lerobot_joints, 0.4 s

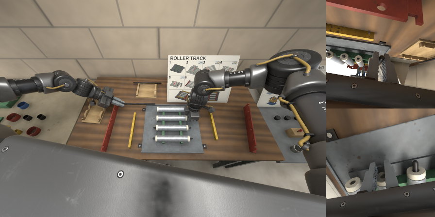R joints 88 9 -116 99 -64 -6 79, 465 -84 49, 0 0 -100, -99 -17 0, 16. L joints 71 70 -99 104 -33 20 42, 466 326 96, 16 -69 -71, 98 17 6, 9. Torso joints 820. Base. Head 10 57. Camera 119 13 662, 53 10 -84, 18 -98 0
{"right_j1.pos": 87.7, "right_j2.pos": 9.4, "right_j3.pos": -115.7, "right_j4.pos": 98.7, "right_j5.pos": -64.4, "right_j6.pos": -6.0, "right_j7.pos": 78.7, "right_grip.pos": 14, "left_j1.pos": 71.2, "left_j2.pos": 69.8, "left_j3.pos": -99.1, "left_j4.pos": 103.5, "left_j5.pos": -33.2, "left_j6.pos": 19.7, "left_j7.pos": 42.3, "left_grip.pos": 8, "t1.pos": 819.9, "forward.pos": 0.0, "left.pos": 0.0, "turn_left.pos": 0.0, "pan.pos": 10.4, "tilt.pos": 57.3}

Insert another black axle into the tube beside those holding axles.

{"right_j1.pos": 87.7, "right_j2.pos": 9.4, "right_j3.pos": -115.7, "right_j4.pos": 98.6, "right_j5.pos": -64.4, "right_j6.pos": -6.0, "right_j7.pos": 78.6, "right_grip.pos": 14, "left_j1.pos": 63.5, "left_j2.pos": 73.5, "left_j3.pos": -100.8, "left_j4.pos": 109.7, "left_j5.pos": -28.3, "left_j6.pos": 16.2, "left_j7.pos": 40.3, "left_grip.pos": 0, "t1.pos": 820.0, "forward.pos": 0.1, "left.pos": 0.0, "turn_left.pos": 0.0, "pan.pos": 10.3, "tilt.pos": 57.2}
